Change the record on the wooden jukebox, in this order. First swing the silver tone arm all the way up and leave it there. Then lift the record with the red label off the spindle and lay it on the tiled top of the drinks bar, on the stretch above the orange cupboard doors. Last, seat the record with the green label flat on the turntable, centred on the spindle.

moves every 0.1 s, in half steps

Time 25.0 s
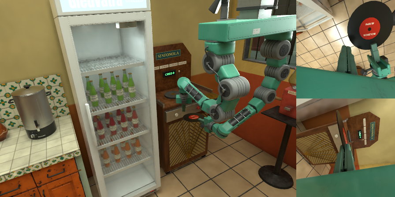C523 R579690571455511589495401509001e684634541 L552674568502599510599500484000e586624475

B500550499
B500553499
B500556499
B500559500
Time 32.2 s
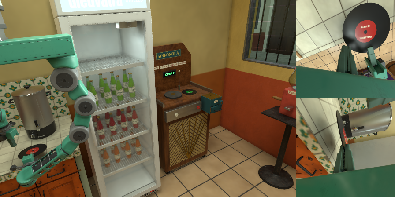C523 R294693497456510589496400509001e396634464 L272681498501600510598500483000e293626399

R552536538504498502500 L589560555
R556540540 L591560554502498499500
R555540539504500502500 L591560554
R549540533 L591562554
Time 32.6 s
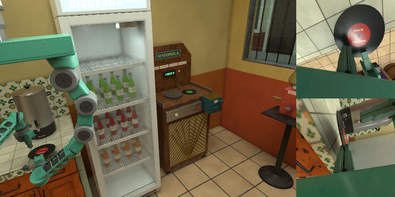C523 R305701504455507589497400506001e402634466 L290692508501599510599500483000e290630406

R541540528503500501500 L589562555
R526536519 L579570550
R514536510501498502500 L565576539
R505530504 L538570523
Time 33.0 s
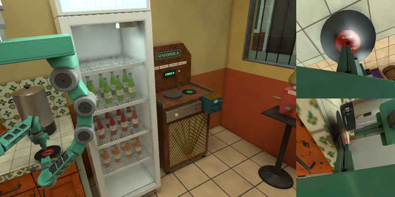C523 R309708508455506589498400505001e402635466 L304706517501599510599500483000e290632416

R503524501 L518554510
R500512500 L502530503
hold
hold
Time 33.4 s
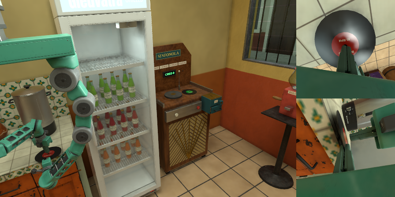C523 R310710508455506589498400505001e400636465 L305711518502599510599500483000e291633419

R500500500
hold
hold
L500500500
R499500498
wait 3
R502502499
